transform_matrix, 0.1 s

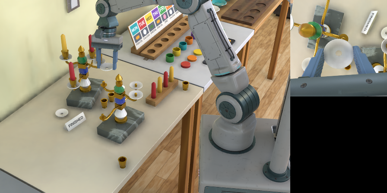R 543 -205 264, 2 26 -97, 100 -8 0, 51. Base. Camera 233 1152 1153, 9 -79 -60, -99 -11 -1
matrix: 0.074 0.997 0.021 0.543 0.962 -0.077 0.260 -0.205 0.261 0.001 -0.965 0.264; gripper: 0.051
base: 0.000 0.000 0.000

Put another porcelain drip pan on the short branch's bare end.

matrix: 0.049 0.999 0.014 0.555 0.964 -0.051 0.261 -0.189 0.261 0.000 -0.965 0.271; gripper: 0.048
